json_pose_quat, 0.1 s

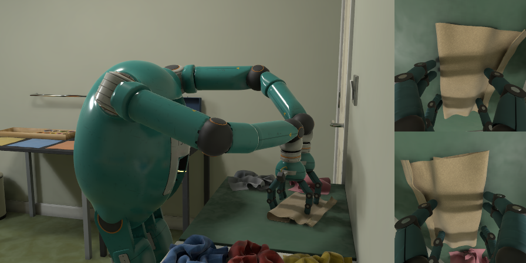R 494 -61 844, 1 7 -100, -97 25 1, 88, tips 0 -53 146, 12 51 147, -12 52 147. L 516 31 846, -1 -7 -100, 97 -24 1, 91, tips 0 55 146, 12 -53 147, -12 -54 147. Base. Camera 572 -1354 1299, -27 95 -17, 96 27 -1
{"right": {"position": [0.494, -0.061, 0.844], "rotation": [0.025, -0.611, 0.791, 0.022], "gripper": 0.088, "thumb": [0.000, -0.053, 0.146], "index": [0.012, 0.051, 0.147], "middle": [-0.012, 0.052, 0.147]}, "left": {"position": [0.516, 0.031, 0.846], "rotation": [0.024, 0.788, 0.615, -0.023], "gripper": 0.091, "thumb": [0.000, 0.055, 0.146], "index": [0.012, -0.053, 0.147], "middle": [-0.012, -0.054, 0.147]}, "base": [0.000, 0.000, 0.000]}

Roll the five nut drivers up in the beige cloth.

{"right": {"position": [0.494, -0.061, 0.840], "rotation": [0.024, -0.611, 0.791, 0.023], "gripper": 0.098, "thumb": [0.000, -0.058, 0.145], "index": [0.012, 0.057, 0.146], "middle": [-0.012, 0.057, 0.146]}, "left": {"position": [0.516, 0.031, 0.841], "rotation": [0.024, 0.788, 0.615, -0.025], "gripper": 0.089, "thumb": [0.000, 0.058, 0.146], "index": [0.012, -0.057, 0.147], "middle": [-0.012, -0.057, 0.147]}}
